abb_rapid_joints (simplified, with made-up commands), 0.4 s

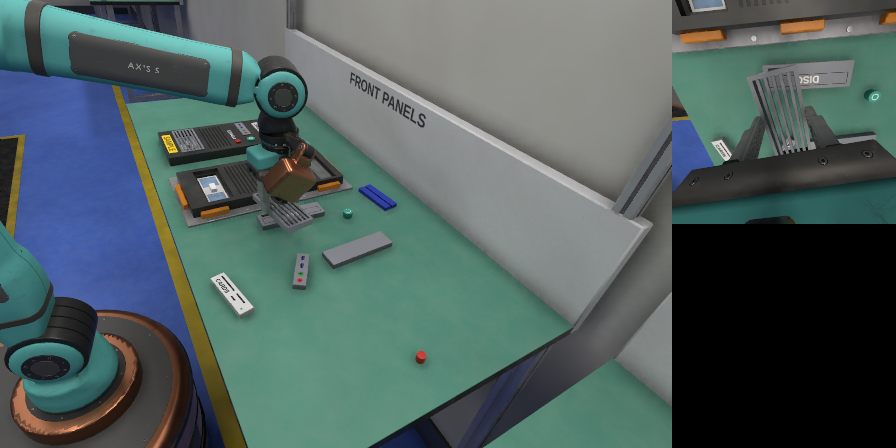R joints 21 -11 113 0 77 69, 510 -168 84, 0 0 -100, 100 1 0, 57. Camera 183 -726 525, 52 60 -61, 80 -60 8
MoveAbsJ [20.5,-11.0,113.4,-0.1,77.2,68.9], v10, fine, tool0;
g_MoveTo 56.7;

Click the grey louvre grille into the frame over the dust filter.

MoveAbsJ [6.5,-17.0,118.3,0.2,78.4,87.8], v300, fine, tool0;
g_MoveTo 46.8;
